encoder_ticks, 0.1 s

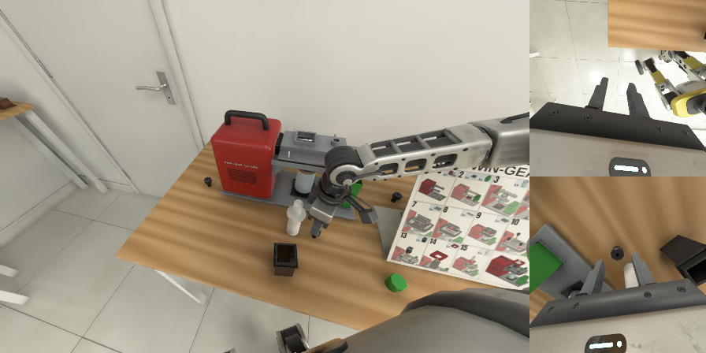R joints 91 63 -115 129 -105 71 -151, 318 -236 75, -1 0 -100, -63 78 0, 48. L joints 132 63 -108 107 -66 104 4, 380 300 356, 0 0 -100, -64 -76 0, 34. Torso joints 435. Base. Head -16 45. Camera 118 -22 511, 68 -20 -71, -28 -96 0
3080,2766,741,3512,854,2859,332,48,3553,2763,822,3261,1294,3233,2089,34,435,0,0,2048,1866,2561

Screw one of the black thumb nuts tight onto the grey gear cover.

3074,2764,738,3508,847,2854,334,48,3553,2763,823,3261,1294,3233,2089,34,435,0,0,2048,1866,2561
